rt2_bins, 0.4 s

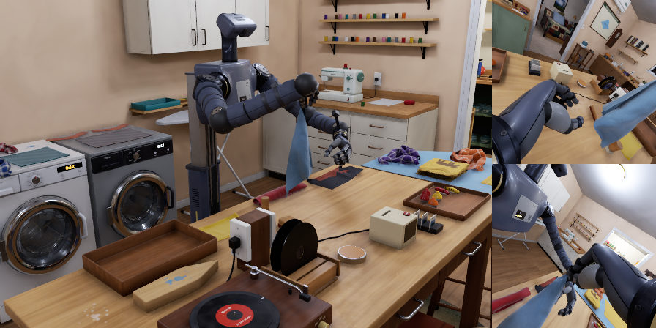R 482 -220 427, -19 54 -82, -27 77 58, 0, tips 13 42 124, 21 47 125, 6 50 127, -13 47 122, -28 49 109. L 553 -73 197, -33 -86 -38, -93 36 0, 29, tips 15 -25 125, 21 -68 125, 4 -70 125, -13 -69 121, -27 -72 109. Base. Camera 1099 -1813 734, -45 84 -30, 88 47 -2

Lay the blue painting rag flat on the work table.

0 128 128 128 128 128 128 255 128 128 128 128 128 128 128 128 128 128 128 128 128 128 128 124 97 128 128 128 85 186 128 128 128 128 128 128 128 128 128 128 128 128 128 128 128 128 128 128
